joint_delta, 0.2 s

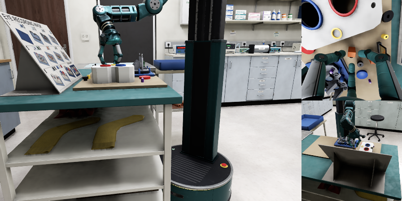R joints 37 36 50 35 -108 62, 477 -221 936, 0 0 -100, -7 -100 0, 38, tips 0 -27 152, 24 14 152, -23 13 152. Torso joints 836. Base. Camera 1155 508 1014, -78 -58 -26, -59 80 -1

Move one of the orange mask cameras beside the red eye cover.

R500514426490550464499t500500500i500500500m500500500 B500500500
